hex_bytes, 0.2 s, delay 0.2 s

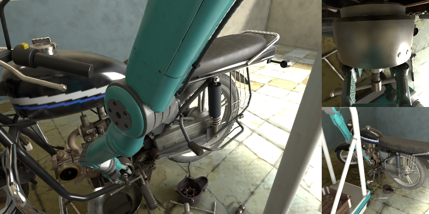R -198 660 586, 26 88 41, 78 -44 44, 41. Camera 1039, -3 49 87, 100 5 0

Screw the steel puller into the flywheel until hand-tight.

8018058038007FF801FE2
